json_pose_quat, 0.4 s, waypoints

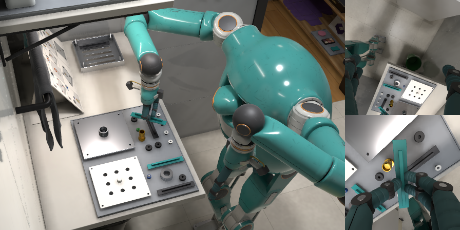R 371 -148 107, 0 0 -100, -68 -73 0, 2, tips 0 -9 145, 12 11 147, -12 9 146. L 339 320 319, -1 0 -100, 96 26 -1, 126, tips 0 75 145, 12 -74 147, -12 -74 147. Base. Camera 848 885 1350, -33 -59 -74, -90 42 6
{"right": {"position": [0.371, -0.148, 0.107], "rotation": [0.001, -0.931, 0.365, 0.001], "gripper": 0.002, "thumb": [0.000, -0.009, 0.145], "index": [0.012, 0.011, 0.147], "middle": [-0.012, 0.009, 0.146]}, "left": {"position": [0.339, 0.320, 0.319], "rotation": [0.005, -0.607, -0.795, 0.002], "gripper": 0.126, "thumb": [0.000, 0.075, 0.145], "index": [0.012, -0.074, 0.147], "middle": [-0.012, -0.074, 0.147]}, "base": [0.000, 0.000, 0.000]}

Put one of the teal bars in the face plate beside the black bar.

{"right": {"position": [0.375, -0.262, 0.112], "rotation": [-0.001, -0.789, 0.615, 0.001], "gripper": 0.000, "thumb": [0.000, 0.000, 0.140], "index": [0.012, 0.001, 0.143], "middle": [-0.012, 0.002, 0.143]}}
